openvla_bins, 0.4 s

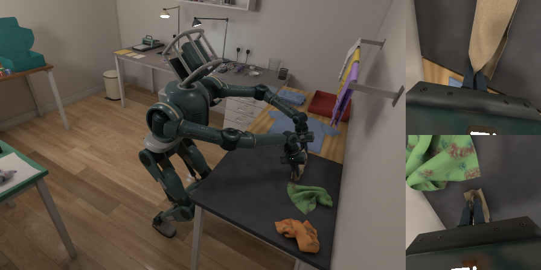R 475 198 1195, 31 88 37, -81 4 59, 5. L 587 97 1351, 28 90 34, -81 3 59, 4. Base. Camera 1592, 6 -82 -57

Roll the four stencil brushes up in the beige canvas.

133 132 126 128 129 126 0 133 132 126 127 129 126 1 128 128 128
